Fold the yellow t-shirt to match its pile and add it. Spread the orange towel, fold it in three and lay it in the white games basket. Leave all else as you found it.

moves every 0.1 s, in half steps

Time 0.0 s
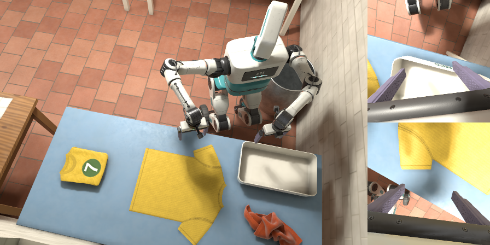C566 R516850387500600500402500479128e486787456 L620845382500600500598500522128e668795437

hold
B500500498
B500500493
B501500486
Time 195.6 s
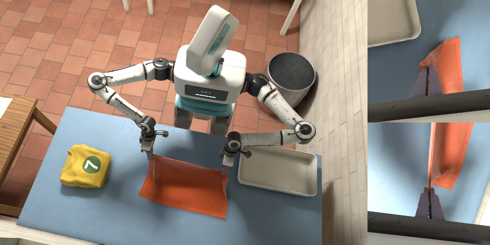C566 R460851355496594465483465408003e403768421 L557851337494594466476465409004e635772361

R508540539506500499500e500506500 L508540539504506496500e508548503
R506542539504500498500e500516502 L508540539504506496500e508546503
R507540537506500499500 L507542537504508496500e506534503
R507544537 L507544537504508496500e504530502
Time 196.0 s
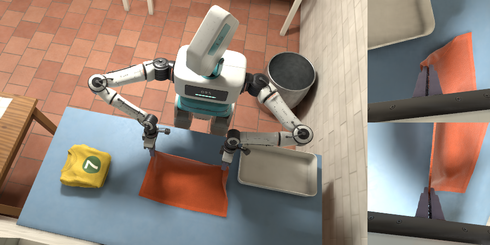C566 R462860363497595469482469407003e403772421 L559860345494595469470469410004e637781362

R507542537506500501500 L507542537504506496500e506536505
R507542537506500501500 L507542537504506496500e502534504
R507544537506500499500 L507544535506506497500
R507542531506500499500 L505542531504506498500
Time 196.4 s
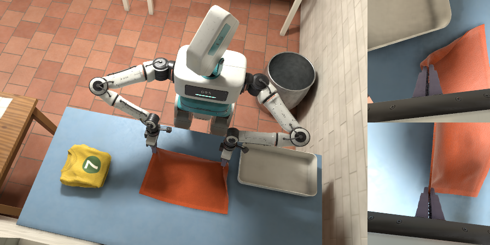C566 R463869371497596472482472406003e403776420 L561869353495596473465473410004e637788363

R506536527 L506534525504506498500
R504524518e499526506 L506524519
R503514510502500500500e497522510 L503514510502502498500e502518504
R499506506 L499506506
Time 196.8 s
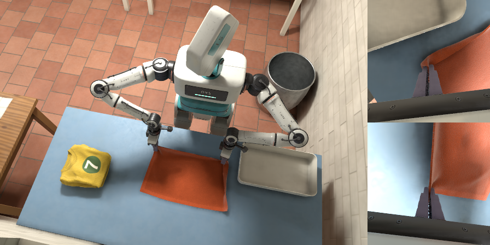C566 R464875375497597474482474405003e403781421 L561875357496597475462475411004e637792364

R500502502 L500502500
hold
hold
hold
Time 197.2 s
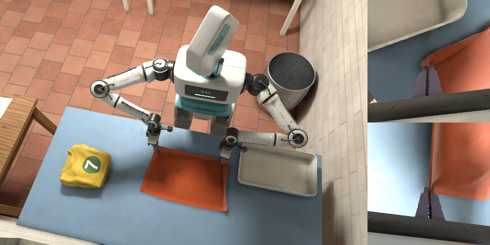C566 R464875376497597474482474405003e403781421 L561875357496597475462476411004e637793364

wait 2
R500498500500500500522 L500498500500500500521
Le506508505
L500498500
hold
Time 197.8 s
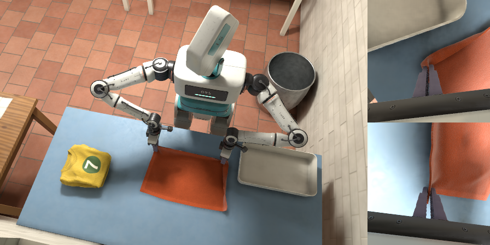C566 R464875376497597474482474405020e402781421 L561875357496597475462476411011e637794364

hold
L502500500
R500494502502500498500 L508498501
R499490506506500499500 L516496501e521506516
